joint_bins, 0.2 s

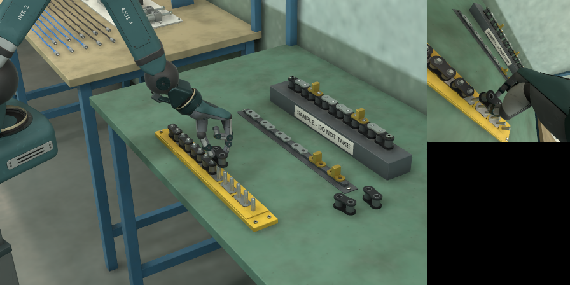R joints 37 29 130 -18 -22, 443 -288 102, -8 -22 -97, 94 -34 0, 12, tips 16 27 124, 15 64 125, 7 45 63. Torso joints 743. Base. Camera -571 -1299 950, 61 62 -50, 69 -72 -5

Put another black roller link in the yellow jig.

128 130 129 126 128 0 128 128 128 128 128 128 128 128 128 128 128 128 128
